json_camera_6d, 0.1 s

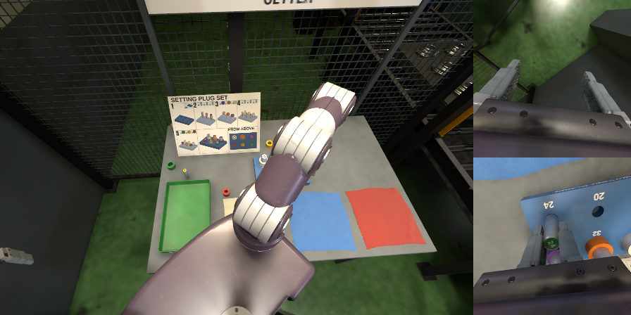R 293 53 945, 0 54 84, -100 5 -3, 23. L -621 313 563, 0 54 84, -73 57 -37, 94. Base. Head -43 57. Camera 906, 0 -54 -84
{"right": {"position": [0.293, 0.053, 0.945], "rotation": [0.061, 0.840, -0.539, -0.998, 0.052, -0.033], "gripper": 0.023}, "left": {"position": [-0.621, 0.313, 0.563], "rotation": [0.682, 0.614, -0.397, -0.731, 0.574, -0.369], "gripper": 0.094}, "base": [0.000, 0.000, 0.000], "head": [-0.751, 0.998]}

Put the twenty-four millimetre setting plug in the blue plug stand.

{"right": {"position": [0.293, 0.055, 0.949], "rotation": [0.061, 0.841, -0.538, -0.998, 0.053, -0.031], "gripper": 0.000}, "left": {"position": [-0.621, 0.313, 0.564], "rotation": [0.682, 0.615, -0.396, -0.731, 0.575, -0.368], "gripper": 0.094}, "base": [0.000, 0.000, 0.000], "head": [-0.749, 0.999]}
